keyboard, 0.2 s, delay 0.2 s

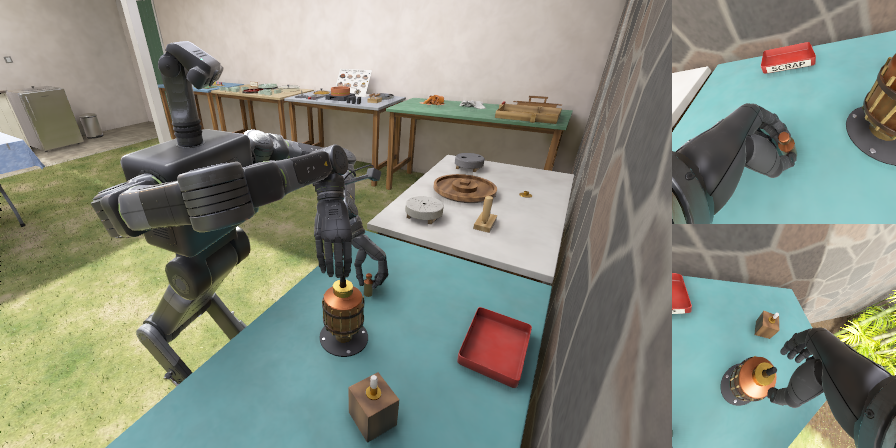R 2 457 643, 0 100 0, 10 0 -100, 58, tips 15 10 124, 21 83 125, 4 84 125, -12 84 122, -27 86 109. L 80 647 804, -13 90 -41, -95 0 30, 21, tips 16 -28 124, 21 -65 125, 4 -63 125, -12 -59 122, -28 -61 109. Base. Camera 688, -1 49 87, 100 2 0

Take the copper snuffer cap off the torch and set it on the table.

R> s1 x1 L> x15
